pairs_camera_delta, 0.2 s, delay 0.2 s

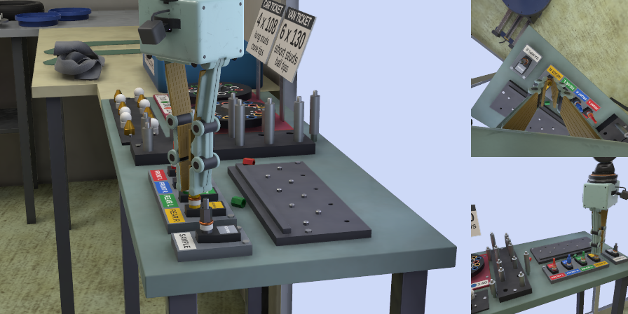R -57 24 1066, 0 96 29, -70 -21 68, 13. Camera 1208, 0 -96 -29

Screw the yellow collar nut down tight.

position x=+1 y=+1 z=+0 rotation rx=+0.0 ry=+36.2 rz=+11.1 grip=-3
